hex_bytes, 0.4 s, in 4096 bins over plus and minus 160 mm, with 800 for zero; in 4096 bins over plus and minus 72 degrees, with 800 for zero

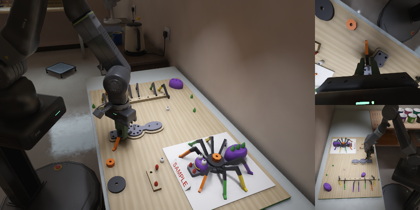R -120 538 575, 0 100 0, -83 0 56, 17. Base. Camera 1399, 1 57 82, 100 -2 0

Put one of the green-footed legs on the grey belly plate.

806808675800800800D7D800800800
